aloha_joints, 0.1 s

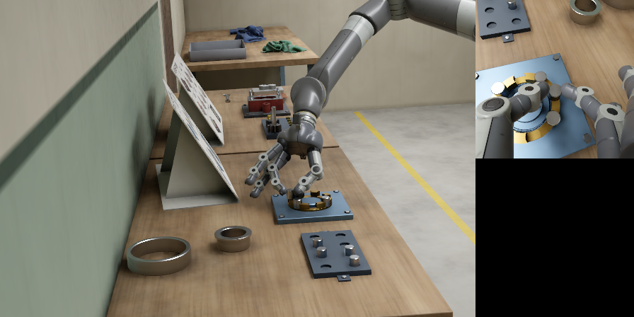R joints 42 71 57 105 -16 26 -4, 621 213 59, 12 74 -66, 99 -14 3, 15, tips 0 -19 175, 30 95 177, 0 18 178, -30 95 177. Torso joints 820. Base. Camera 433 1893 612, 18 -95 -27, -98 -17 -6
[0.741, 1.238, 0.995, 1.829, -0.283, 0.456, -0.070, 0.10, 0.000, -0.019, 0.175, 0.030, 0.095, 0.177, 0.000, 0.018, 0.178, -0.030, 0.095, 0.177, 0.820, 0.000, 0.000, 0.000]

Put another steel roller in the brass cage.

[0.738, 1.248, 0.990, 1.825, -0.285, 0.451, -0.073, 0.00, 0.000, -0.013, 0.173, 0.030, 0.094, 0.177, 0.000, 0.007, 0.173, -0.030, 0.094, 0.177, 0.820, 0.000, 0.000, 0.000]
